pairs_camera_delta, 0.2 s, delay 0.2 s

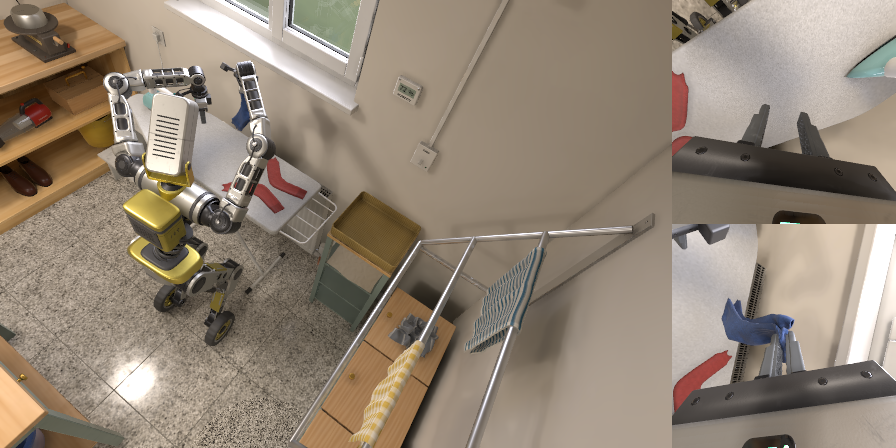R -373 -581 1498, -23 -13 97, 13 -99 -10, 7. L -604 -484 1624, -18 57 81, -31 -81 50, 40. Base. Camera 2195, 18 -57 -80

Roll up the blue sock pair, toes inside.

R: position x=+6 y=-6 z=-11 rotation rx=+5.7 ry=-2.3 rz=-10.6 grip=+1 | L: position x=+0 y=+0 z=+0 | base forward=+0 left=+0 turn_left=+0.0
